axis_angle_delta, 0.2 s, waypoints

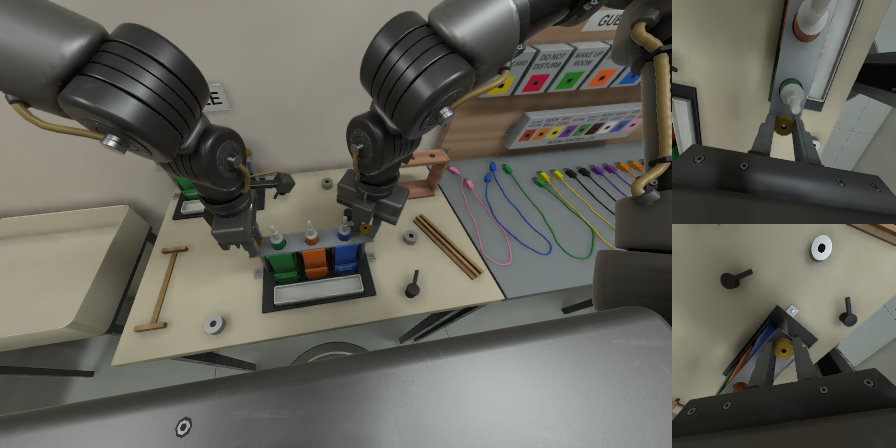R 371 -109 939, 0 0 -100, -59 -81 0, 24. L 369 112 939, 0 0 -100, -100 1 0, 25. Base. Camera 122 -11 1316, 58 -9 -81, -15 -99 0

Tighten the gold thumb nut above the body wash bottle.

right position: 0.0 0.0 0.0; rotation: 0.00 0.02 -1.00 20.5; gripper: 2.0
left position: 0.0 0.1 0.1; rotation: 0.00 0.02 -1.00 20.5; gripper: 2.0
base: 0.0 0.0 0.0
